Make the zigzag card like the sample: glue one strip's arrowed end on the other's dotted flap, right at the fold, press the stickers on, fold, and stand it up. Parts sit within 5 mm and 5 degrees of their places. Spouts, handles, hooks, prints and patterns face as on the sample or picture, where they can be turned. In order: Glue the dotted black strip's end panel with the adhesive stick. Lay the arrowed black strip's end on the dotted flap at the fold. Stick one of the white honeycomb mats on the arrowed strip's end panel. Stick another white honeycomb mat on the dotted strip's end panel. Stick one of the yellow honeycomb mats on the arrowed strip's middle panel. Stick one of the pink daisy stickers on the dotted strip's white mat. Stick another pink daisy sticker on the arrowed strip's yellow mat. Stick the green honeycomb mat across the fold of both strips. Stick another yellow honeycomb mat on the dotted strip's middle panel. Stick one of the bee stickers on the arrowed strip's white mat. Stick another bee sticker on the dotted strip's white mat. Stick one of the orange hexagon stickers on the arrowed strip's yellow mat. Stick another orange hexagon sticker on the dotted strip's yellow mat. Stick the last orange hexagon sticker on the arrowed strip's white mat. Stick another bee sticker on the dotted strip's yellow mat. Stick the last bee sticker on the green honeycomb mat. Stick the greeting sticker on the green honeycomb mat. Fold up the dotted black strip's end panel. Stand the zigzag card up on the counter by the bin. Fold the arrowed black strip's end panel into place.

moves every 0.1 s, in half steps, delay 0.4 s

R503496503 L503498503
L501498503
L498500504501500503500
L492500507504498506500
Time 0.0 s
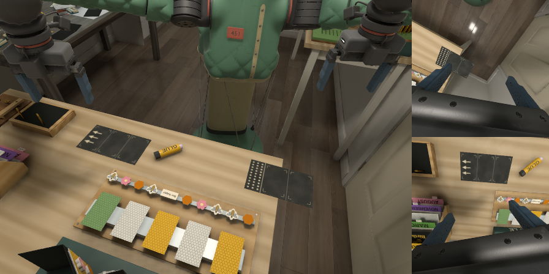C547 R420589359500600500600500498110e357554466 L585583368500600500600500498110e700545418

R502496501 L484502510505496509500
L476504513508494512500e495506491
L469504519510492518500e496506494
L463502523512490521500e497510492
L458502525515488525500e496514489
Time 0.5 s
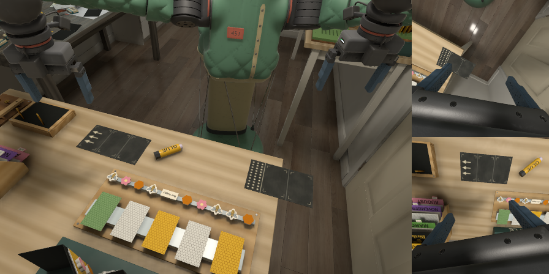C547 R420589359500600500600500498110e357554467 L584583369498600501600502499110e700546418

L452500528519486526500e496514489
L446496530522484530500e496516489
L441490532527480532500e497522488
L437484531531476534500e497522488
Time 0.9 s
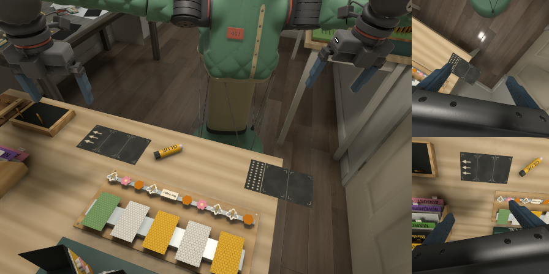C547 R420588359500600500600500498110e357554466 L576584373484598509599515506110e700547417

L433476531534474536500e497522488
L432468528538472537500e497524488
L432460524544468538500e499526488
L435452517549464538500e498524490
